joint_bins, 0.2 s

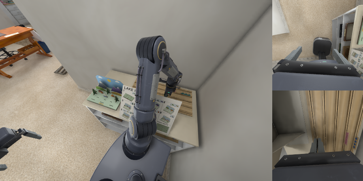R joints 40 18 -64 110 28 45 50, 34 -571 969, 0 0 -100, 21 -98 0, 2. L joints -30 16 -12 96 -16 76 23, 420 150 1153, 0 0 -100, 0 -100 0, 110. Torso joints 581. Base. Head -58 52. Camera 12 -65 1588, 33 -52 -78, -85 -53 0

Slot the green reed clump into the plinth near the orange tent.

70 113 104 137 97 124 177 0 128 128 128 128 128 128 128 255 128 128 128 128 128 128
